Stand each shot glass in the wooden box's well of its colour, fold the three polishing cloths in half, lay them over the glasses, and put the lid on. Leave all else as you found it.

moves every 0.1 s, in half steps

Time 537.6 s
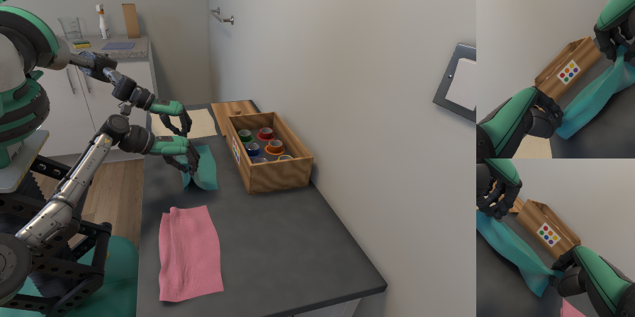C534 R463616406531595507586469540000t516541623i521556625m504556624r487551622l472553609e408592310 L453615452530595507405531499000t516459623i523447626m504448625r487453621l473451609e369581521

R476518495502500492500 L476520495502500492500
R476518495501500490500 L474520493503500490500
R474520495501500490500 L474520493503500490500
R474518493502500492500 L474520495502500492500
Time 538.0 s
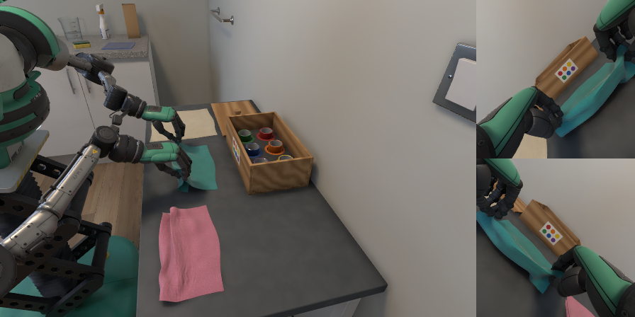C534 R458620405537593509584463540000t516541623i521556625m504556624r487551622l472553609e403593307 L448619451537593509407537499000t516459623i523447626m504448625r487453621l473451609e365584521

R474516493502500492500 L476520495502500492500
R476518495503500490500 L476520495503500490500
R476518495503500490500 L476518495503500490500
R478514495500500492500 L478516495500500492500
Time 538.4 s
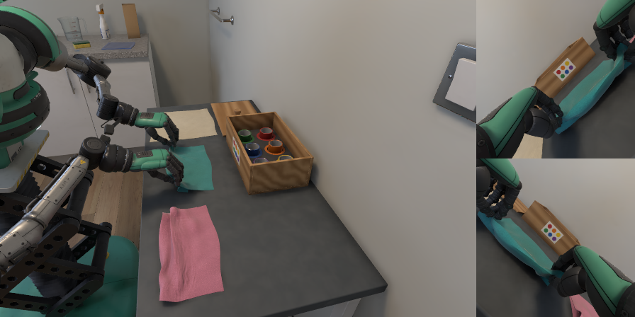C534 R454623404542590510581457539000t516541623i521556625m504556624r487551622l472553609e398593304 L444623450542590510409542500000t516459623i523447626m504448625r487453621l473451609e361586521

R482510495500500494500 L482512495500500494500
R490506497 L488510495
R494506498 L494506498502500498500
hold
